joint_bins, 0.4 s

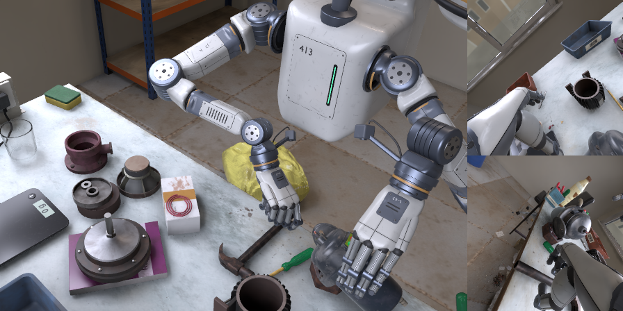R joints 66 26 -100 122 -144 51 -155, 305 78 30, 19 1 -98, 16 99 4, 24, tips 16 20 106, 16 74 107, 6 44 75, -10 40 66, -21 39 60. L joints 40 58 -4 111 60 -101 20, 446 327 246, 0 0 -100, -100 0 0, 96, tips 15 12 123, 21 -106 124, 4 -106 125, -13 -107 122, -28 -104 102. Torso joints 506. Camera 979 464 874, -60 -47 -64, -64 76 5

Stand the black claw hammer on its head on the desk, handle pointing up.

127 128 125 125 127 123 123 63 128 128 128 128 128 128 128 128 128 128 128 128 128 128 128 128 128 128 128 128 128 128 255 128 128 128 128 128 128 128 128 128 128 128 128 128 128 128 128
